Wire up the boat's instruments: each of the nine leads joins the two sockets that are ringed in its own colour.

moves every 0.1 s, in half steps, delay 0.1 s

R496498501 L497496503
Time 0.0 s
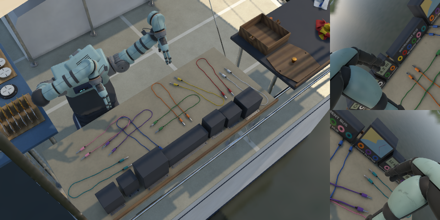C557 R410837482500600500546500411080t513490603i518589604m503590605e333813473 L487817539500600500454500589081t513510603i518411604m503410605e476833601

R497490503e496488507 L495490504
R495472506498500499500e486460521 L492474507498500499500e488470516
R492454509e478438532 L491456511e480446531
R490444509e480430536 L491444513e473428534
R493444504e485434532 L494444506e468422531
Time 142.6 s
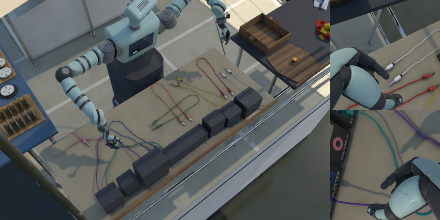C557 R424882440586545476449577462018t513518604i513561605m505537562e353821513 L581853600480550415435429473018t513482604i513439605m505464562e538818696

hold
hold
hold
hold
hold
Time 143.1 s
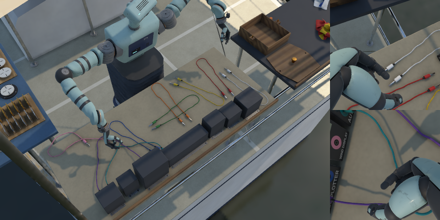C557 R424883439586545477449577462018t513518604i513561605m505537562e354821513 L580853600481550416435429473018t513482604i513439605m505464562e538818697

hold
hold
R484494509492490509500
R469490520485480519500
R458490527481476520500
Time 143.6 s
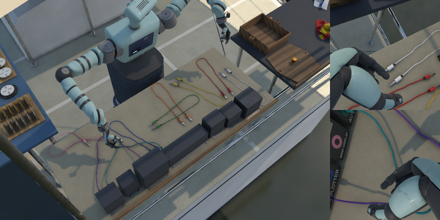C557 R423882440586547478448575458018t513518604i513561605m505537562e353820514 L581853600481550416435429473018t513482604i513439605m505464562e538818697

R453492531479476521500
R449496532479476519500
R447500533479476519500
R448504535478476517500
R448508535477476515500
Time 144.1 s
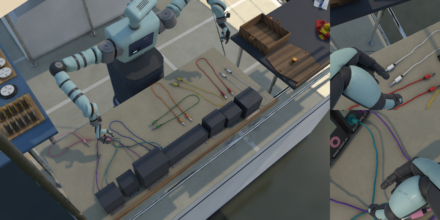C557 R410882449579560486448554434018t513518604i513561605m505537562e343820525 L581853600481550416435429473018t513482604i513439605m505464562e538818697

R450512534476476516500
R452516534475476514500
R457520530474476512500e478504538
R463524528474476512500e482510531
R472528525474476510500e484516524
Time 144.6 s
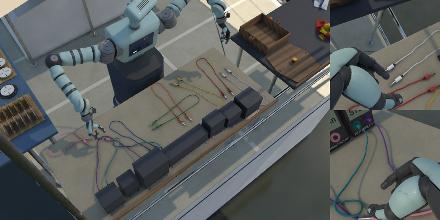C557 R396886458573567488460528413018t513518604i513561605m505537562e335819538 L581853600481550416435429473018t513482604i513439605m505464562e538818697

R479532521474476510500e483530520
R490538516473476508500e481554519
R500540513475478506500e482570518
R502528508485486505500e491550511
hold
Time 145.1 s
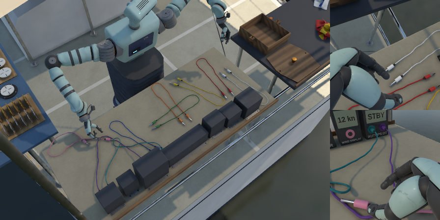C557 R392897462570570487479502402018t513518604i513561605m505537562e330831544 L581853600481550416435429473018t513482604i513439605m505464562e538818697

hold
hold
hold
hold
R496452501
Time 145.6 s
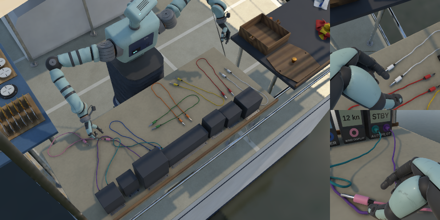C557 R392898463569571487481500402018t513518604i513561605m505537562e329833545 L581853600481550416435429473018t513482604i513439605m505464562e538818697

R498416501
R503440503
R503476503
hold
hold
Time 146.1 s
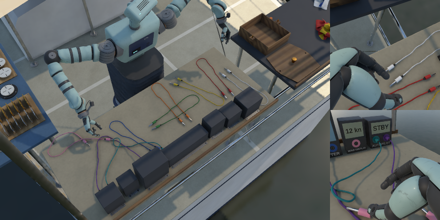C557 R393887463569571487481500402018t513518604i513561605m505537562e331822546 L581853600481550416435429473018t513482604i513439605m505464562e538818697

hold
R500496500500498500500
R504492499499496502500
R509490495496496507500
R516486491493492511500
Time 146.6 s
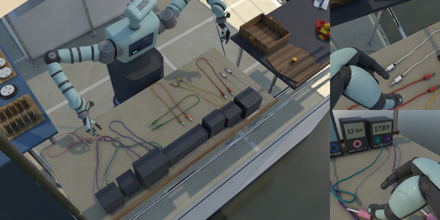C557 R393886462568572488483499401018t513518604i513561605m505537562e331821545 L581853600481550416435429473018t513482604i513439605m505464562e538818697

R524484489494488514500
R531484486493488517500
R542486487491484519500
R553486490491480519500e527482458
R565494495493478517500e531486451
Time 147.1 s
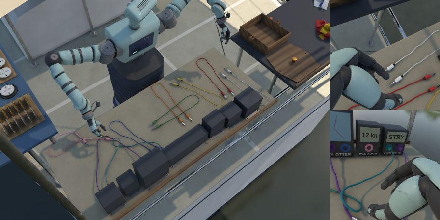C557 R402883458557581490497490401018t513518604i513561605m505537562e335817538 L581853600481550416435429473018t513482604i513439605m505464562e538818697

R575502500495476516500e532500448
R581508506494474514500e532510448
R586516515495474512500e530522449
R586518522498476507500
R582520527501478502500
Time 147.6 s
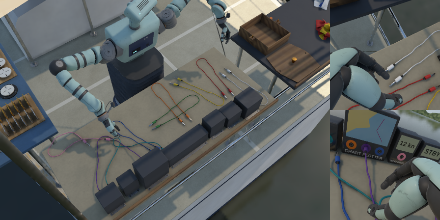C557 R424887460547588499522487403018t513518604i513561605m505537562e344818524 L581853600481550416435429473018t513482604i513439605m505464562e538818697

R575520532501480498500e514556464
R560518532503484495500e503568476
R545516530503490491500e494576487
R528508523505496488500e487578498 Le503498497
R510500514508504485500e478582511
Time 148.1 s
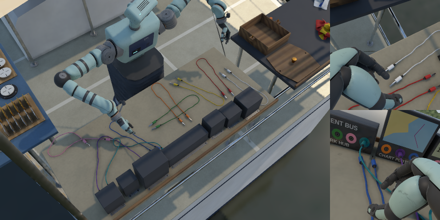C557 R441892468549587508535488407018t513518604i513561605m505537562e347833516 L581853600481550416435429473018t513482604i513439605m505464562e538818697

R487496506511512480500e470584526
R464496499513518479500e467580537
R444494488513522481500e463572549
R426490483512526484500e461560558
R409488482509530487500e461548564
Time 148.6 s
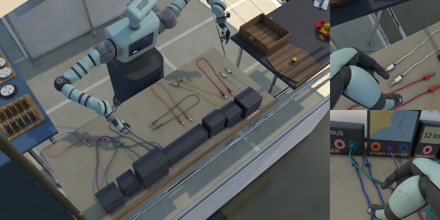C557 R433892467564576509519495402018t513518604i513561605m505537562e338854525 L581853600481550416435429473018t513482604i513439605m505464562e538818697

R400488482507530489500e460536569
R397486486504528493500e466526567
R399486491503526495500e473516561
R406486495502524499500e475508556
R420486497500520500500e481502546
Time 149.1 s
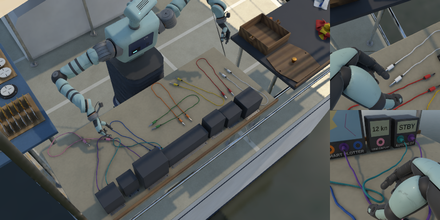C557 R405889463571571495492500400018t513518604i513561605m505537562e328862543 L580853600481550416435429473018t513482604i513439605m505464562e538818697

R437486500500516500500e486500536
R456488501500510500500
R475492501500506500500
R490496501
hold
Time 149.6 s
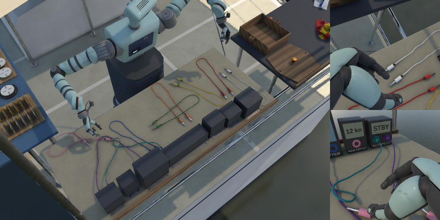C557 R392887463570571487481500402018t513518604i513561605m505537562e324863553 L581853600481550416435429473018t513482604i513439605m505464562e538817697

hold
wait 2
R501540496498494501500
R501578491498490501500
R500556494
R498516501500498500500
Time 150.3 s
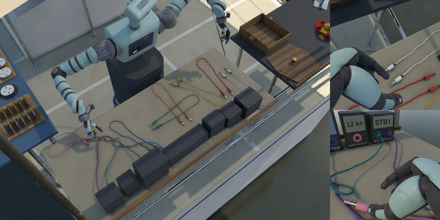C557 R393895462570571489485500401018t513518604i513561605m505537562e326866552 L581853600481550416435429473018t513482604i513439605m505464562e538818697

hold
hold
hold
hold
R515512495500496500500t500504500i500495500
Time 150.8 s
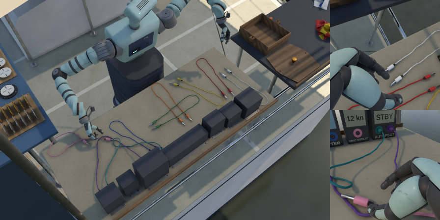C557 R393898462570571490486500401018t513518604i513561605m505537562e326867552 L581853600481550416435429473018t513482604i513439605m505464562e538818697

R529526493500492500500i500491500
R527526494500492500500t500504500i500496500
R520518496t500504500i500496500
R516514499i500497500
R515512502t500503500
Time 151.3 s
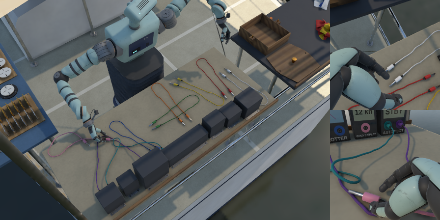C557 R398904460570571493491500400011t513522604i513555605m505537562e328869548 L581853600481550416435429473018t513482604i513439605m505464562e538818697

R509506501t500501500i500499500
Rt500503499i500496499m500500499
Rt500507498i501492498m500500497
Rt500510498i501490497
Rt500507498i501493498m500500497
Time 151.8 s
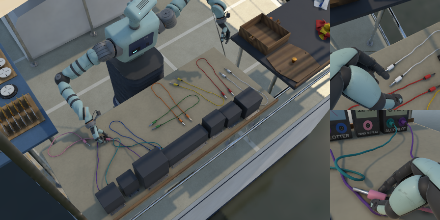C557 R401905460570571493491500400004t514526604i513550605m505537561e330871547 L581853600481550416435429473018t513482604i513439605m505464562e538817697

Rt500506499i501495499m500500497
Rt500507498i501493498
Rt499504499i500496499m500500497
Rt499503499i500497499
hold
R498496501
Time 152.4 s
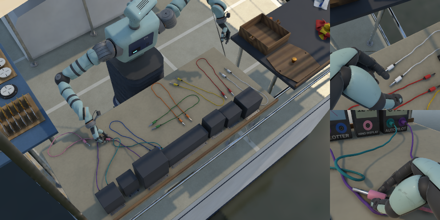C557 R401905460570571493491500400004t514527604i513549605m505537556e330871547 L581853600481550416435429473018t513482604i513439605m505464562e538818697

R498482501
R502462501502500499500
R516440504510508499500e500478481
R530430503520516498500
R545448505526520496500
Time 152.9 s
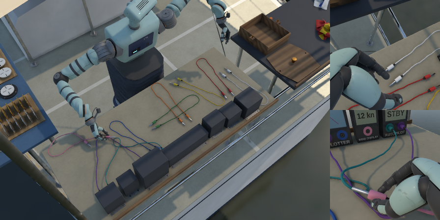C557 R403896460570571494487506401004t513527604i513550605m505537556e329868545 L580853600481550416435429473018t513482604i513439605m505464562e538818697

R557470508527522494500t501505499i501495498
R563482508527522492500t501506499i501494498m500501499
R570486510527522492500t501508498i501493498m500501498
R575490513527522492500t501509498i501492498
R579492513526522490500t501509497i501491497m500500498
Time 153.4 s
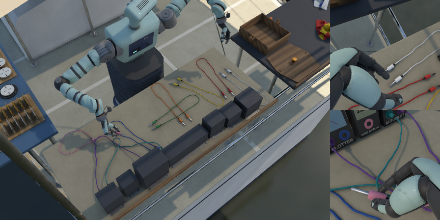C557 R420890462574567497468532411004t512527604i513549605m505538554e335861531 L581853600481550416435429473018t513482604i513439605m505464562e538818697

R583494510528522487500e555512441
R586496509527522485500t502510497i502490496e566524442
R588498508525520486500i502490497e572528447
R588500507523520485500e576534454
R587504505524522482500e580538461
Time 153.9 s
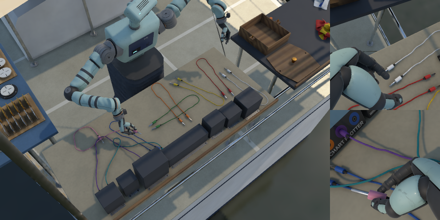C557 R445890464581559497456557430003t513528604i514549605m506538553e351864515 L581853600481550416435429473018t513482604i513439605m505464562e538818697

R587508503524522482500e582540467
R585510497522522483500e579530472
R580514494521522481500e572520476
R574516490519522480500e564516483
R568520483519522480500e564522489
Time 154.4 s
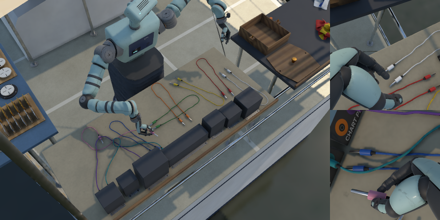C557 R469893463588546490455577455003t513528604i514549605m506538553e372872506 L581853600481550416435429473018t513482604i513439605m505464562e538818697

R560520477518522478500e558526497
R551520474514520479500e549518497
R537510470507512488500e542504495
R524502470
R511498482
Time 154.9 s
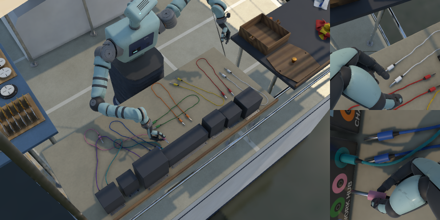C557 R484898455592534481462588472003t513528604i514549605m506538553e387876504 L581853600481550416435429473018t513482604i513439605m505464562e538818697

R500498494t501508498i501491497
Rt501504499i500495498
Rt501503500i500496499m500500501
Rm500500502
Rt501504499m500500503
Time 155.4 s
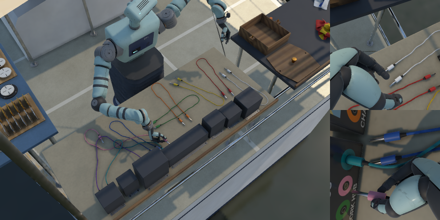C557 R485898454592533481462588471004t513527604i513550605m506538553e389876504 L581853600481550416435429473018t513482604i513439605m505464562e538817697

hold
R499498496
R498502488
R499502484
R502500487
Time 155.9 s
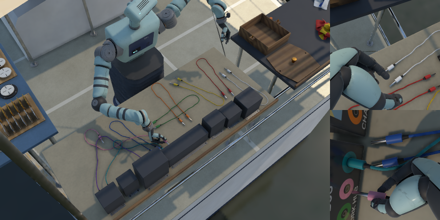C557 R485899452592534481462588471004t513527604i513550606m506538556e390876503 L581853600481550416435429473018t513482604i513439605m505464562e538817697

R505496490
R507496489
R506496492
Rt501505499i501494498
hold
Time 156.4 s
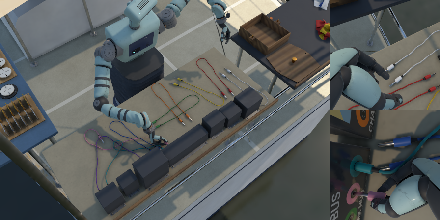C557 R486899449592533481462588471004t513527604i513550606m506538556e393875503 L581853600481550416435429473018t513482604i513439605m505464562e538817697

Rt501506499
Rt501507498i501493498m500500499
R502494501505504503500t501513496i502487495
R505488503514510510500t502520492i503480491
R508488500514512512500t503526489i505475487m500500499e530466482
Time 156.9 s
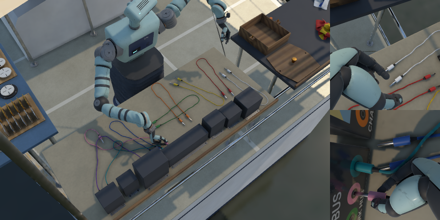C557 R487898449591536480460588475003t512528604i514549605m506538555e394874503 L581853600481550416435429473018t513482604i513439605m505464562e538817697

R510490493509508508500i504475487m500500498e525470486
R509492487e522482491
R509494487
R509496487t505525489i505474487
hold
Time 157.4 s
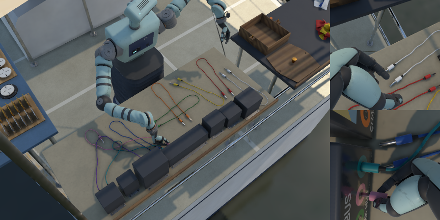C557 R489897447588541477454587482001t510529604i513549605m506538553e399869500 L580853601481550415435429473018t513482604i513439605m505464562e538818697

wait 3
Rt506523490i505477489
Rt504512496i502488495m500500503
Rt504499500i500502500m500498505
R503498497t503494501i499507500m500499505
Rt504493501i500506500
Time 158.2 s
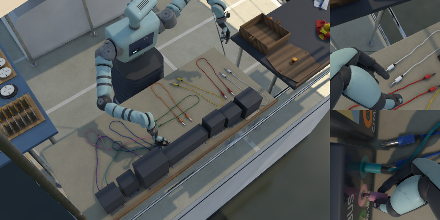C557 R489897447588542477454587482002t510529604i513550605m506537556e400868500 L581853600481550415435429473018t513482604i513439605m505464562e538818697

Ri500505500m500500502
Rt501498500i500504500m500500502
hold
R495498506497496497500t499500500m500500502
R488502516492492494500
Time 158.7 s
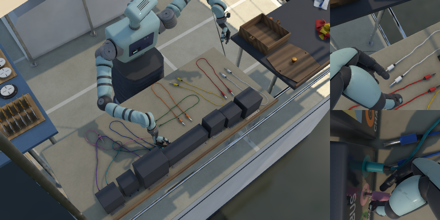C557 R490897446588541477454587482011t513523605i513557605m506536560e400868500 L581853600481550416435429473018t513482604i513439605m505464562e538818697

R484504522489490493500i500500501m499500502
R482502524489490491500i500499500
R486500521491492492500i500498500
hold
hold
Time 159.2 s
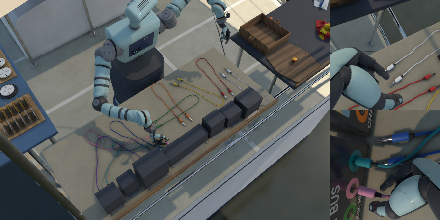C557 R487898451592534481461588471011t512522605i513557605m505536562e392873502 L581853600481550416435429473018t513482604i513439605m505464562e538818697

Ri500499500
Rt500506500i500495500
hold
Rt500506500i500494500
Rt500505500i500494500
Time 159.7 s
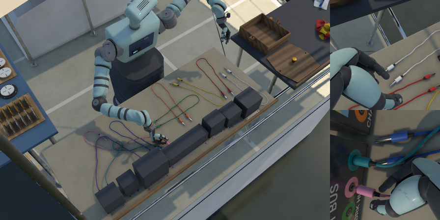C557 R487898452592534481462588471006t512526605i513553606m505536562e391873502 L581853600481550416435429473018t513482604i513439605m505464562e538818697

Rt500505500i501494500
Rt500505500i501494500
Rt500506500i501494500
R497496503t500503499i500496499
Rt501509497i501490497m500500499
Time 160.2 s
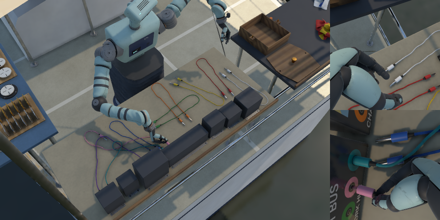C557 R487898452592534481462588471000t512532605i514547607m505536562e391873502 L581853600481550416435429473018t513482604i513439605m505464562e538818697

Rt501511497i502489497m501500497
hold
R498496501m500500497
Ri501490497m500500497
Rt501511496
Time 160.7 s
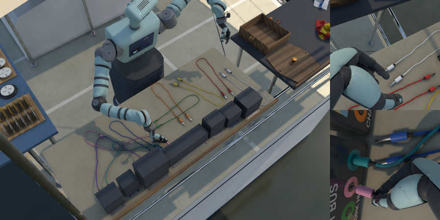C557 R487898452592534481462588471000t513532606i514545606m505536559e391873502 L581853600481550416435429473018t513482604i513439605m505464562e538818697

R501498498m500500497
R504498493
R507496489
R510496486t502513496i502488496m500501498
R513498481t502514496i502487496
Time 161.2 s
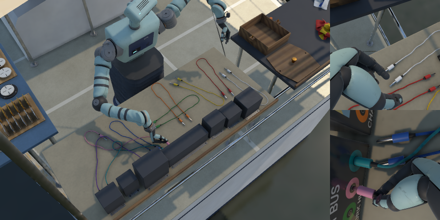C557 R487898451592534481462588471000t511532605i514545606m505536556e392873502 L580853601481550415435429473018t513482604i513439605m505464562e538818697

R513496481t503515496i502486495m500501498
R515496481t504515495
R514496479
R511496482
hold
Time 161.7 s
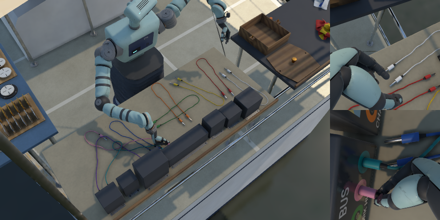C557 R489898448592534481461588472000t509534605i513545606m505538553e396872501 L581853601481550415435429473018t513482604i513439605m505464562e538818697

R505496490t504511496i502487495
R499496498t504500499i501498499m500499504
R495496504t503488500i499511500m500500506
Rt503485500i499516500m500499508
Rt502485499i499517498
